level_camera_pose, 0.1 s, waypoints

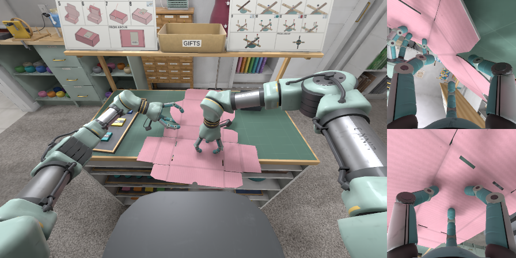R 64 527 393, -2 100 0, -7 0 -100, 58, tips 0 -37 147, 32 19 146, -32 18 146. L -78 474 522, 86 50 7, -46 71 53, 74, tips 0 45 147, 39 -23 147, -39 -22 147. Base. Head 0 46. Camera 545, 0 72 69, 100 0 0
R516632348498600500493500400058t500500500i500500500m500500500 L480619380586550507454571553074t500500500i500500500m500500500 B500500500 E500500

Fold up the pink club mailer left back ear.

R516636348494600501494501400061t500499500i505499504 L473626373586550508456567559074t500500501
